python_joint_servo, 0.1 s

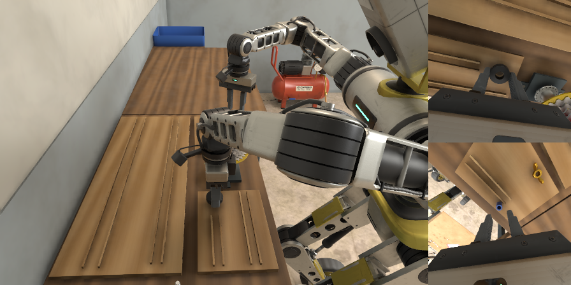R joints 121 68 -115 116 102 -89 -20, 381 -303 96, -1 0 -100, 90 -43 -1, 32. L joints 115 19 -122 97 112 -66 72, 439 67 40, 1 0 -100, 8 -100 0, 41. Torso joints 295. Base. Camera 428 584 554, 2 -82 -57, -100 -4 1
right.servo_j([2.105, 1.192, -2.002, 2.019, 1.777, -1.554, -0.349])
right.gripper.move(0.032)
left.servo_j([2.005, 0.331, -2.129, 1.694, 1.959, -1.147, 1.248])
left.gripper.move(0.041)
torso.move(0.295)
base.move(0.000, 0.000, 0.000)

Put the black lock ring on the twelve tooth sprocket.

left.servo_j([2.065, 0.330, -2.103, 1.685, 2.020, -1.198, 1.228])
left.gripper.move(0.031)
